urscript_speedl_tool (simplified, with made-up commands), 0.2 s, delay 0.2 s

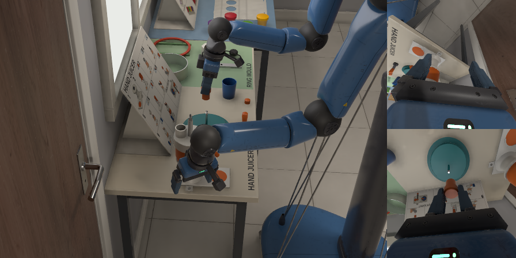R 47 1013 1487, -18 98 1, -7 0 -100, 33. L 2 1041 1061, -15 94 31, -90 0 -44, 92. Base. Camera 1984, 0 63 78, 100 -1 0

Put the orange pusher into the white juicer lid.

right: speedl(in_tool([-0.103, 0.171, -0.106, 0.00, 0.00, 0.00]), a=5)
right: rq_move(255)
left: speedl(in_tool([0.000, 0.000, 0.000, 0.00, 0.00, 0.00]), a=5)
left: rq_move(7)
set_base([0.000, 0.000, 0.00])
